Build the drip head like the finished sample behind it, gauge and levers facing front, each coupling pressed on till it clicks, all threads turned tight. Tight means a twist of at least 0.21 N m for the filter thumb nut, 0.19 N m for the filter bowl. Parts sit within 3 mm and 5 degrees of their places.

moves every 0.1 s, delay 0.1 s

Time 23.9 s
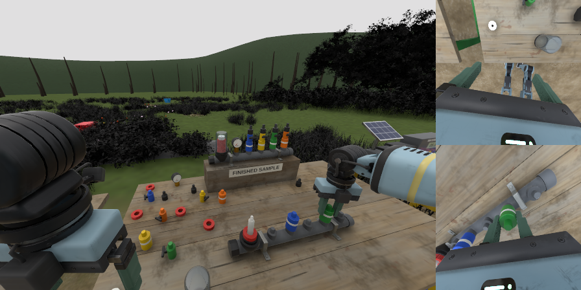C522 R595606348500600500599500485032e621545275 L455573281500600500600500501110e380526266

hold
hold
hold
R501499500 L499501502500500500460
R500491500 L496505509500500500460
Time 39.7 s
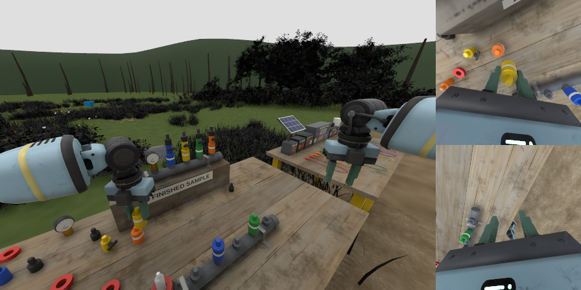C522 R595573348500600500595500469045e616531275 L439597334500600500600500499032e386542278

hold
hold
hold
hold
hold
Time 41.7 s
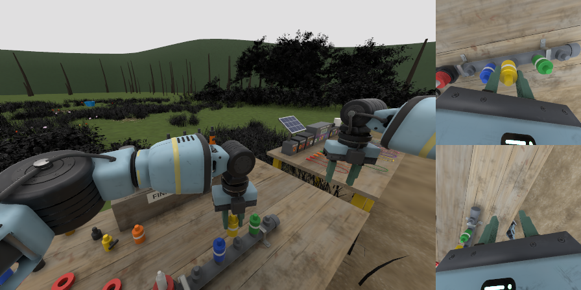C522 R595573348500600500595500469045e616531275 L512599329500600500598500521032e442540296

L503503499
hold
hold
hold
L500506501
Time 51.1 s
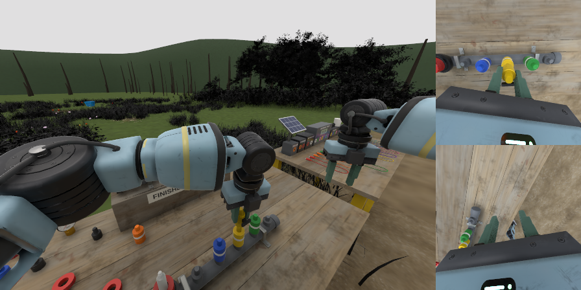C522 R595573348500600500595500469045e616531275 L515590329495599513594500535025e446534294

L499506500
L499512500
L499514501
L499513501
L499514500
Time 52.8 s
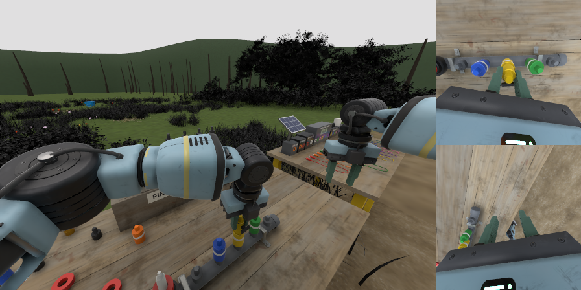C522 R595573348500600500595500469045e616531275 L515597328495599514594500535025e445537295

hold
L499498500499500500513
hold
hold
hold
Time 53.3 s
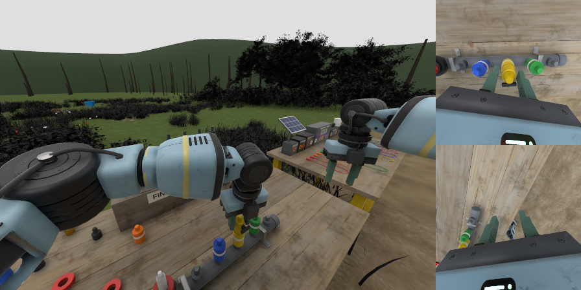C522 R595573348500600500595500469045e616531275 L515596329495599514593500536038e446537295

L501499500
L501490500
L498479500500501500500
L487467499500503500500
L474463498499505500500
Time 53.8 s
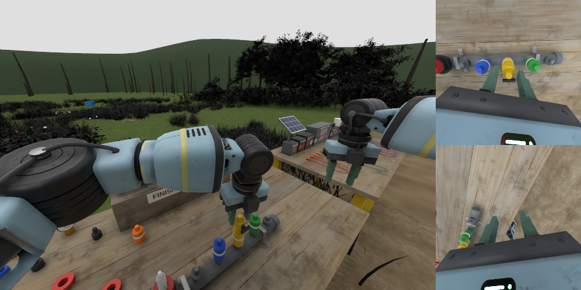C522 R595573348500600500595500469045e616531275 L514590329495599513594500534038e445535294

L458475496499507499500e457486496
L446494496498509499500e444495495
L441507496498510500500e442505494
L442513496498511500511e443511491
L442515498498511500500e445512487
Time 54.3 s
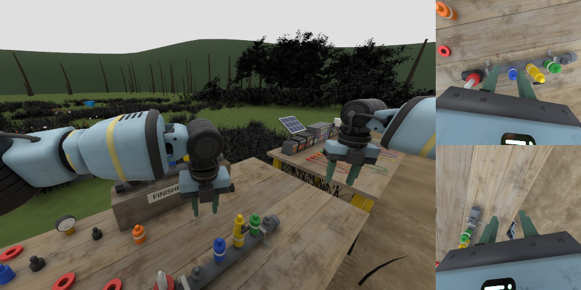C522 R595573348500600500595500469045e616531275 L488583326498599512598500519038e421530291

L441515500497510500500e449513484
L442514502497510500500e452514481
L442516503498511500500e456514479
L443515505498511500500
L443514507498510501500
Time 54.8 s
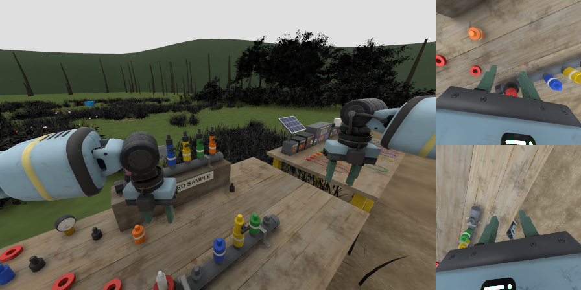C522 R595573348500600500595500469045e616531275 L456592327501600508600499499049e393538282

L443514509498510501500
L443515511498511500500e474512479
L443515513498511500500e479509481
L443514515499510501500e483508484
L444514516499510501500e488509488
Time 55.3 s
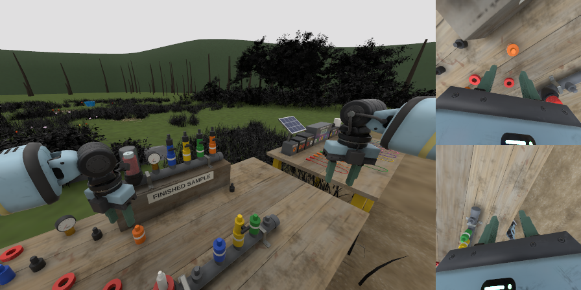C522 R595573348500600500595500469045e616531275 L425600332502600503598499479049e378545270

L445515518499511501500e492509492
L447517518499511501500e496510497
L451517516499509501500e498509499
L464517512499507501500e500507500
L478515508500504501500e501504501
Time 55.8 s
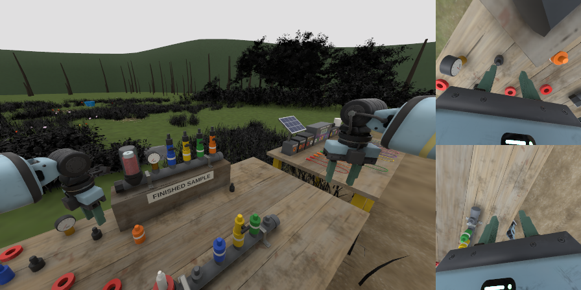C522 R595573348500600500595500469045e616530275 L396608340501600500592499462049e374549266

L491509504500502501500e502502503
hold
L500500500
L500499500
hold
hold
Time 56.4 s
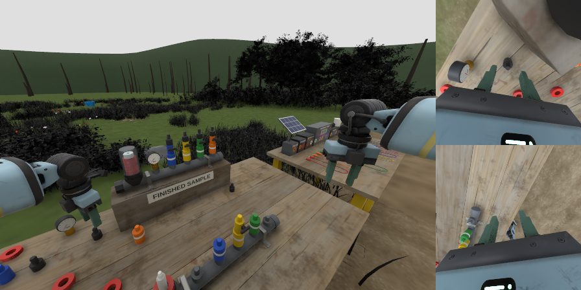C522 R595573348500600500595500469045e616531275 L392612341500600500591500459049e374551267

L499507498
L498516496
L498525497
L499529499
L500526500
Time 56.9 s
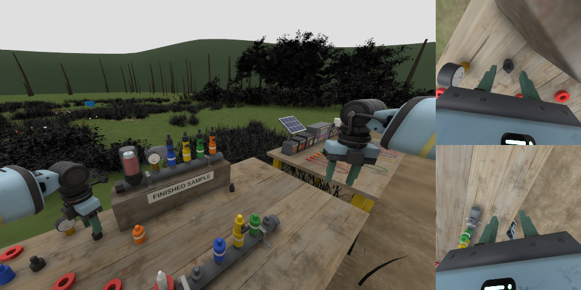C522 R595573348500600500595500469045e616531275 L392620340500600500591500459049e373554266

L500519500
L500510500
hold
hold
hold
L500500500501500500460
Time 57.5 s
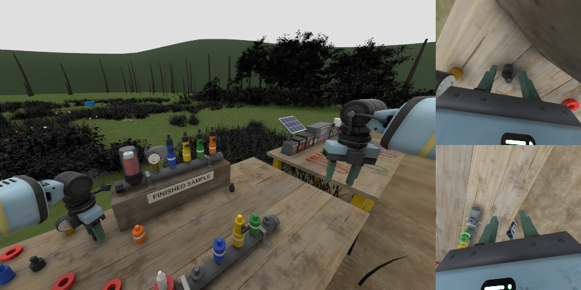C522 R595573348500600500595500469045e616531275 L391627340500600500591500459049e374557267

L500500500500500500460
L500500500500500500460
hold
hold
hold
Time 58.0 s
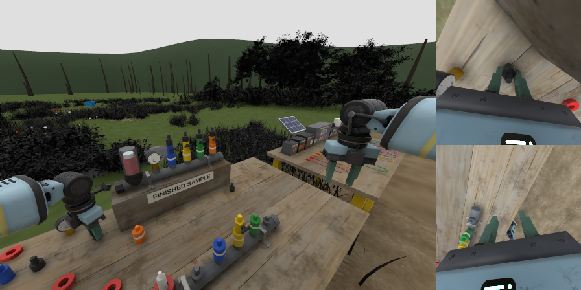C522 R595573348500600500595500469045e616531275 L392627340500600500591500459026e373557266

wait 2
L500489500
L501477500
L509463497500498500500e498483497
L520455493500497500500e499479498
L534458488499495500500
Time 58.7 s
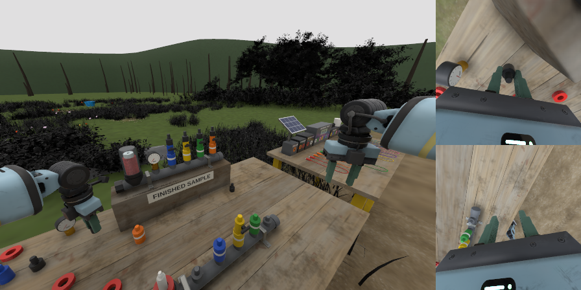C522 R595573348500600500595500469045e616531275 L394615339500600501592500461026e373553265

L546468485499493500500
L553478484499492500500
L556484483499492499500e510490511
L558486483499492499500e515489514
L558486485500491500500e518490517
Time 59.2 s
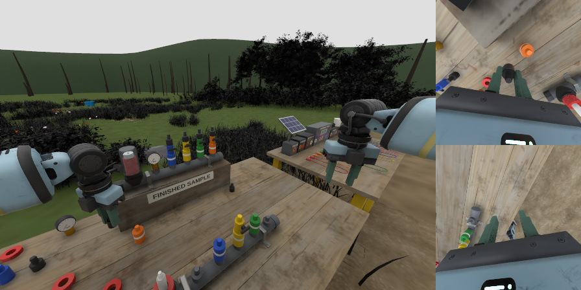C522 R595573348500600500595500469045e616531275 L421600332500600500596500474026e376547268

L559487487500491500500e522491520
L559487489500491500500e527489522
L559487491499491500500e532487523
L559488493499491499500e537489524
L559487496500491499500e539489522
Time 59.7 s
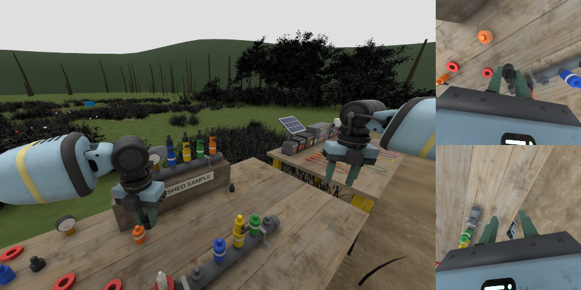C522 R595573348500600500595500469045e616531275 L453593326499600500600501490026e389540279

L560485497500491500500e544488521
L560487498500491500500e549487519
L560488501500491500500
L559487503500492500500
L558487504500492499500
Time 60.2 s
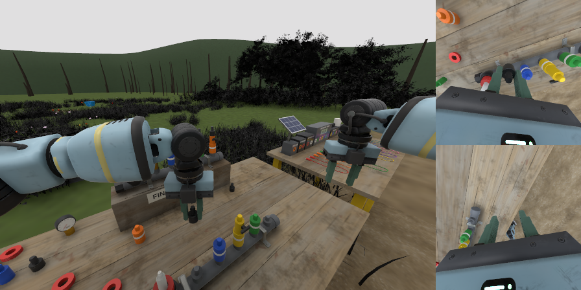C522 R595573348500600500595500469045e616531275 L486586326499600500600501507026e415534291

L558489504501492499500e556492505
L555492505501492500500
L542498504501494500500
L527505503500496499500
L512505502
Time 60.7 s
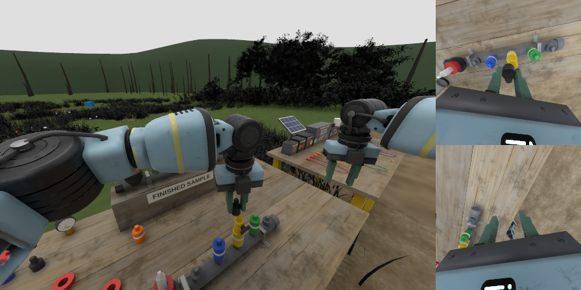C522 R595573348500600500595500469045e616531275 L513582328500600500598500521026e443532294

hold
hold
hold
hold
L499507500
L498514500
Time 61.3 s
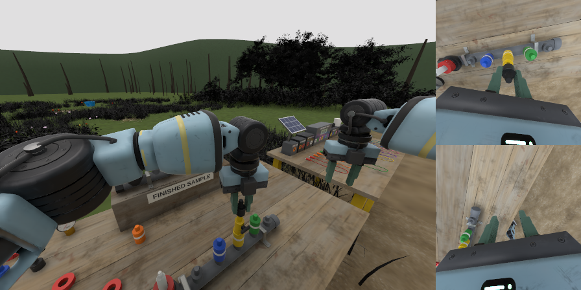C522 R595573348500600500595500469045e616531275 L515583328500600500598500521026e447533294

L498517500
L499516500
L499517501
L499517501e500504501
L499517501e501503501
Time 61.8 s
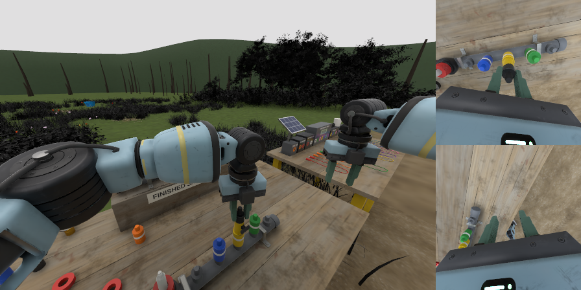C522 R595573348500600500595500469045e616531276 L515589328501600501598499521026e445536295

Le501506502
hold
hold
L499508501
L499500501
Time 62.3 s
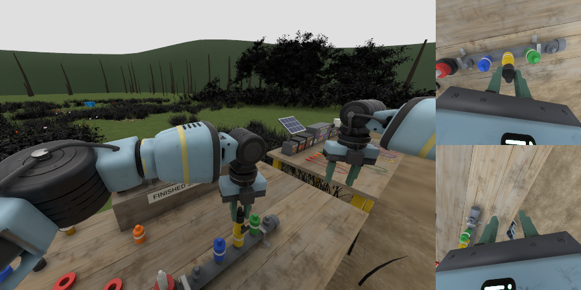C522 R595573348500600500595500469045e616531276 L515590329501600501598499521026e446535295

L499498501
hold
hold
hold
L499498501500499501512
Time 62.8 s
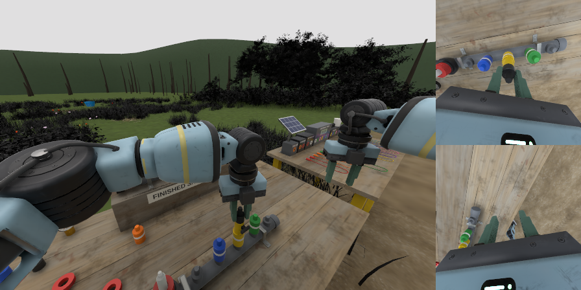C522 R595573348500600500595500469045e616531275 L515589328501600500598499521026e445535295

hold
hold
hold
L500498500
L500489500
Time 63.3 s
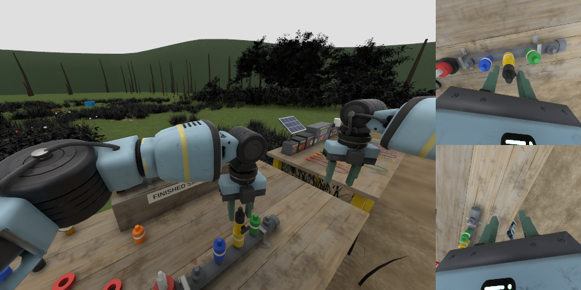C522 R595573348500600500595500469045e616531275 L515589328500600500598500522038e446535294

L499477500
L493462500500499500500
L483454502500498500500
L464464505500495500500e472479494
L448482506500491500500
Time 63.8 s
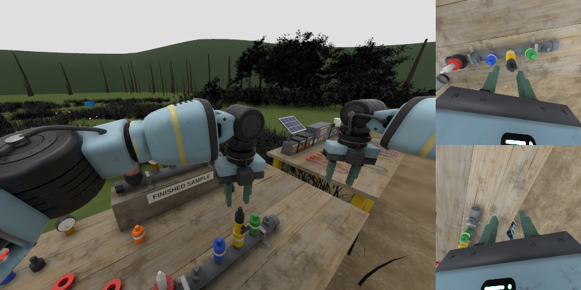C522 R595573348500600500595500469045e616531275 L511574329500600500597500524038e444528293

L439497508500490500500
L438506508500490500534
L439511508499490500500e449507492
L440512508499490500500e452507489
L440512508500490500500e455508487
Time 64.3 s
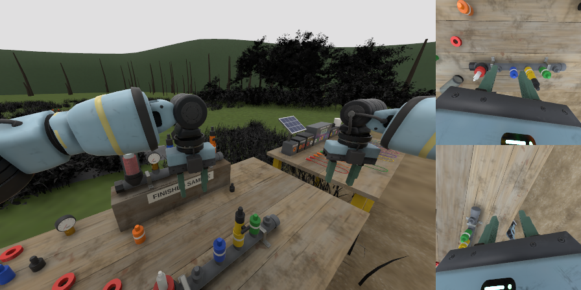C522 R595573348500600500595500469045e616531275 L480572332500600500591500540053e417527289

L439512508500490501500e457508484
L439512508500490501500
L440512508500490500500
L440513508500490500500
L439513508500490500500e470511482
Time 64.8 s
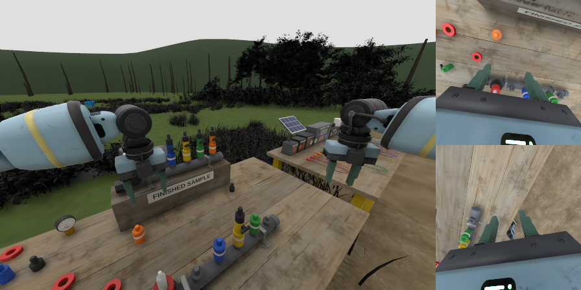C522 R595573348500600500595500469045e616531275 L447578336500600500582500557072e394532281

L439513508500490500500e473508481
L439512508500490500500e477509483
L440512508500490501500e481510485
L440513508500490501500e484510487
L440513509500490500500e487509489
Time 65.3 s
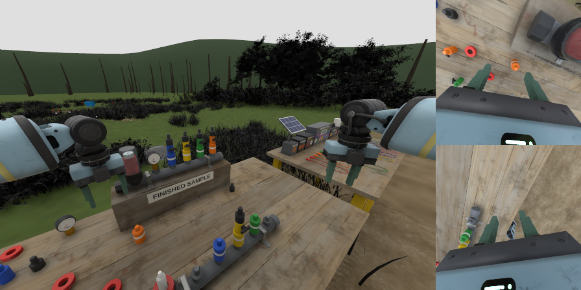C522 R595573348500600500595500469045e616531275 L413585340500600500570500572072e380538271

L439513509500490500500e490507490
L439514508500490500500
L441516508500490500500
L444521508500491501500
L450524508501492501500
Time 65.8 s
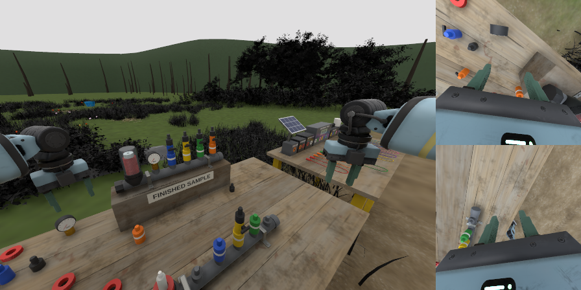C522 R595573348500600500595500469045e616531275 L380593343501600499555500583072e375543267

L465525506501494501500
L482522503
L494513502500499500500
hold
hold
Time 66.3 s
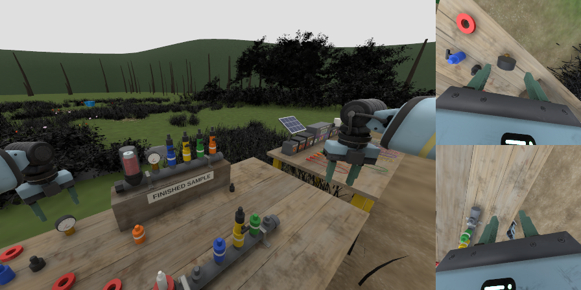C522 R595573348500600500595500469045e616531275 L364604345500600499547500588072e377549269

hold
hold
L500508497500501500500
L500516495501502500500e493502494
L499525496
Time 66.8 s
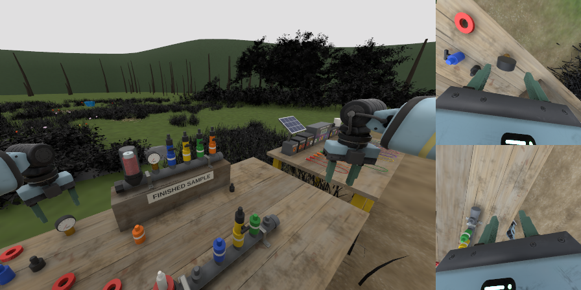C522 R595573348500600500595500469045e616531275 L364607345500600500548500588072e376550269

L499529498
L500527499
L500520500
L500511500
hold
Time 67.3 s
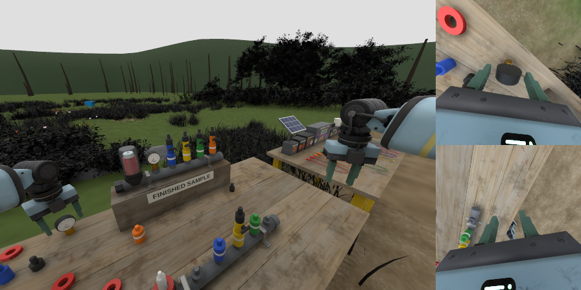C522 R595573348500600500595500469045e616531275 L364619344500600500549500587072e375554268

hold
hold
L500500500500500500460
L500500500500500500460
L500500500500500500460
L500500500500500500460
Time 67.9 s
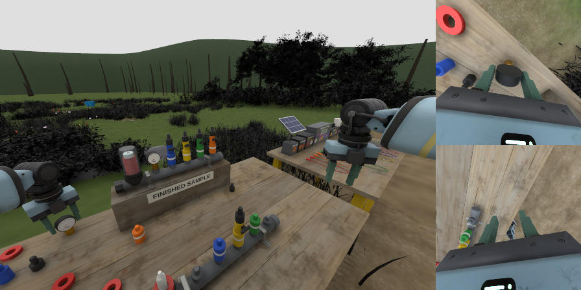C522 R595573348500600500595500469045e616531275 L364620344500600501549500587049e375555268

L500500500500500500490
L500500500500500500490
L500500500500500500490
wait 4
L500489500
L502477500500501500500
L512465496500502500500
L524460492499502501500
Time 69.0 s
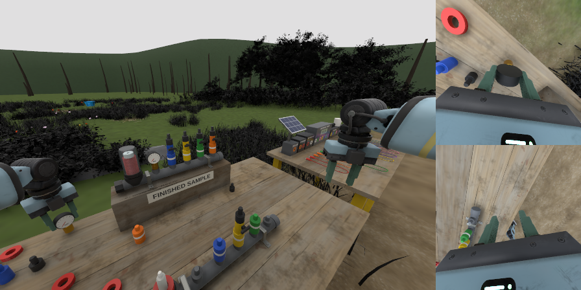C522 R595573348500600500595500469045e616531275 L364615344500600501549499587048e374553267

L538465487499504500500e492482489
L550476484500505500500e493486489
L555486482500506500500e495491492
L558492482499506499500e499494497
L557496482499506499500
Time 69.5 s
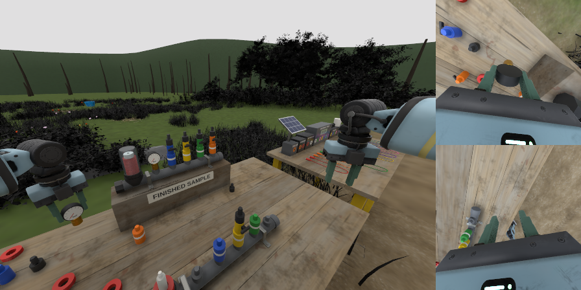C522 R595573348500600500595500469045e616531275 L386600338499600501556500583048e371546262

L558498482499506500500
L559497482500506500500
L559498482500506499500e510493511
L558497482499506499500
L558497482499506500500
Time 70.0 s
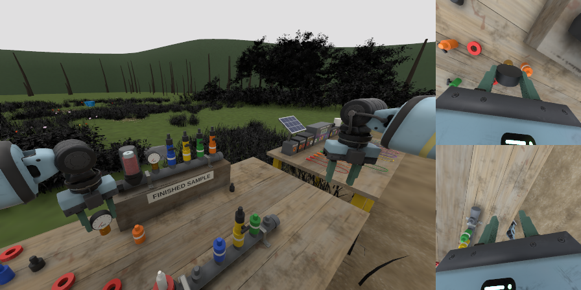C522 R595573348500600500595500469045e616531275 L417597328499600501565500576048e374543265

L557498482499506500500
L557498482500506499500e523493521
L557498482500506499500e527491522
L557497483500507500500e531491523
L557498483500507500500e535494524
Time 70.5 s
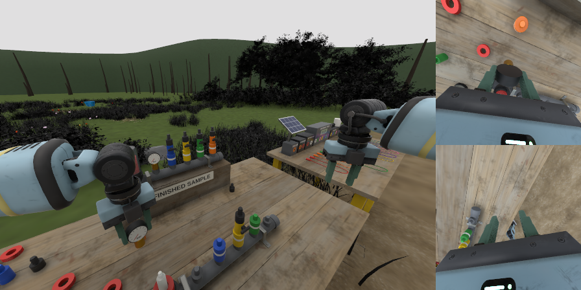C522 R595573348500600500595500469045e616531275 L449596319500600500573500568048e385539276

L557498482500506500500e538494523
L555500483500505499500e541493521
L552502484500505499500
L540505488500504499500
L525508492500503500500
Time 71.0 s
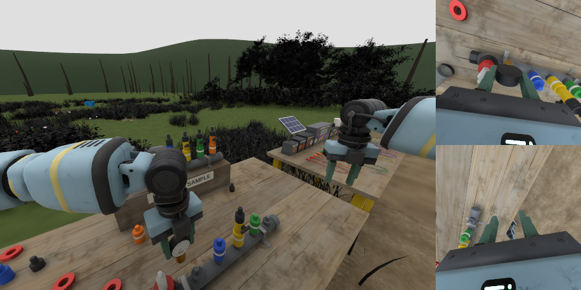C522 R595573348500600500595500469045e616531275 L480596310500600501580500560048e406536288

L511506497
hold
hold
hold
hold
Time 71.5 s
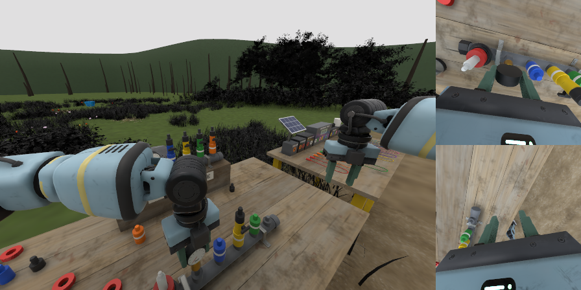C522 R595573348500600500595500469045e616531275 L486598308500600501582500558048e412537291

L501505499
L502511499
L501514500500499500500
L500514500
L500514500
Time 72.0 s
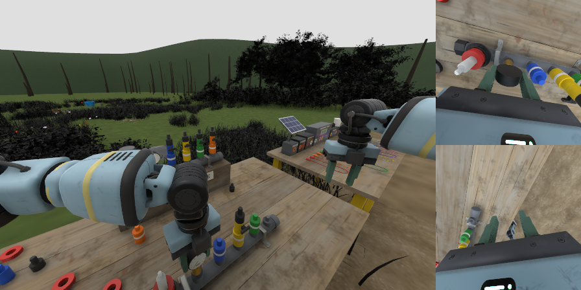C522 R595573348500600500595500469045e616531275 L487603308500600501581500558048e412539291

L500514500
L500515500
L500519500e502506502
L500520500
hold
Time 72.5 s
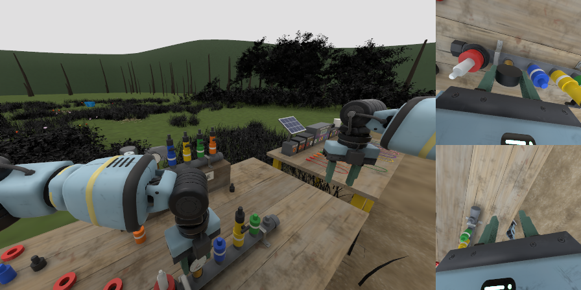C522 R595573348500600500595500469045e616531276 L487605309500600503581499558048e413540292

hold
hold
L500509500
L500499500
L500497500
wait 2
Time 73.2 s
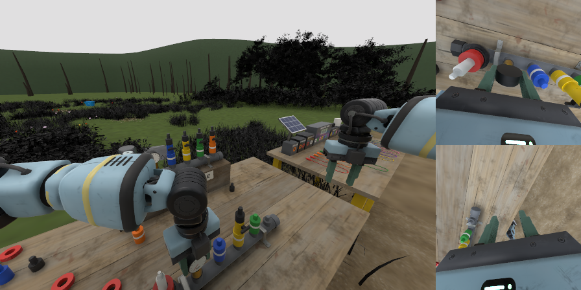C522 R595573348500600500595500469045e616531275 L487604308500600501581499558048e412539291

hold
L500497500499500501513
hold
hold
hold
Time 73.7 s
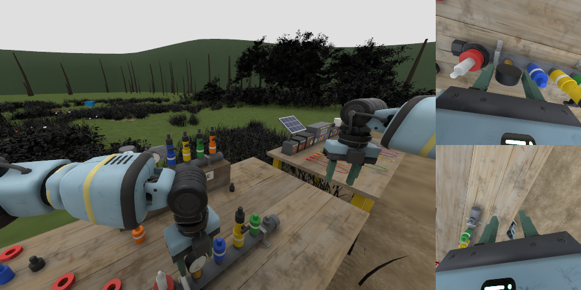C522 R595573348500600500595500469045e616531275 L487604308500600501581499558061e412539291

L500499500
L500490500
L497478500500501500500
L484468500500505500500
L468464501500510500500e470484484
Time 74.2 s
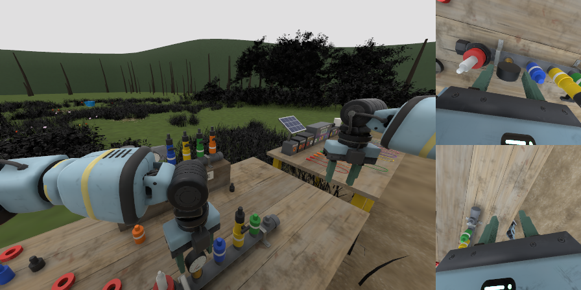C522 R595573348500600500595500469045e616531275 L486599308500600500582500558061e412537291

L452475501500514500500e459492479
L443489502500517500500e451504475
L438501502499518500500e449511471
L438507502499518500488e451515468
L439509502500518500500e456516466
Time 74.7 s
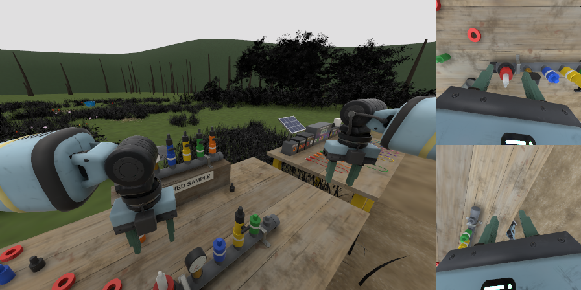C522 R595573348500600500595500469045e616531275 L461589309500600500594500534061e390536278

L438509502500519500500e461514464
L438510502500519501500e465514463
L438510502500519501500e470513463
L439510503500518500500
L439509503500518500500
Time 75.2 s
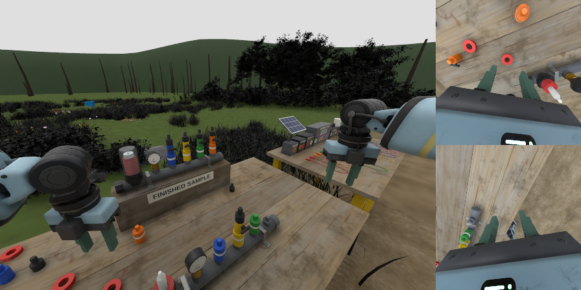C522 R595573348500600500595500469045e616531275 L427594309500600500600500500049e369544258

L439509503501519501500
L438509503501519501500
L438509502500519501500
L439510502500519501500
L439510503500518500500
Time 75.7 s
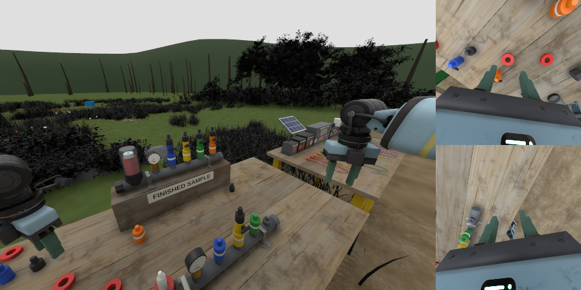C522 R595573348500600500595500469045e616531275 L393599310500600500594500466049e360551241

L439510503501518500500
L440512503501518501500e496501490
L444514503501517501500
L458514503501513501500
L473514501500509501500
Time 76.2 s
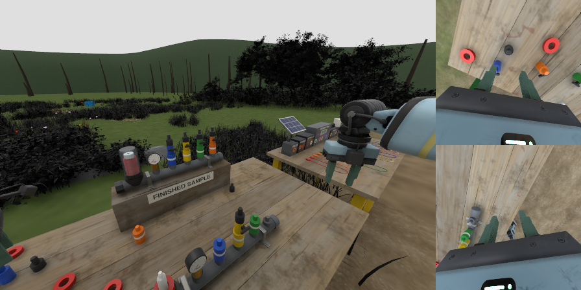C522 R595573348500600500595500469045e616531276 L360606311500600500578500438049e357554234

L488507501
L497502501
hold
L501500501
hold
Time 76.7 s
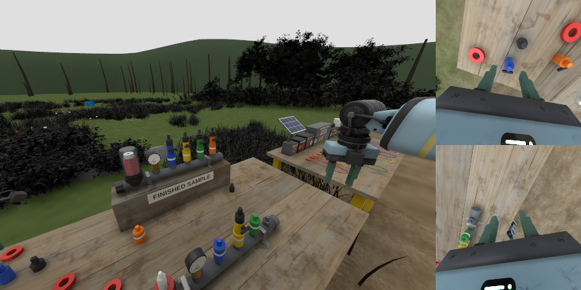C522 R595574348500600500595500469045e616531275 L353610311500600500573500432049e357554234

hold
hold
L500508497500499500500
L500517495500497499500
L499526496
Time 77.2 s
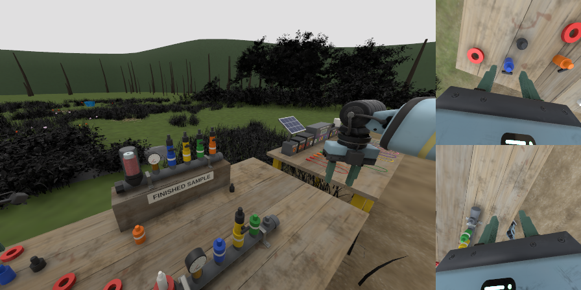C522 R595574348500600500595500469045e616531275 L353612310500600500574500432049e357555234

L500530499501499500500
L500528500
L500521499500500500500
L500511500
hold
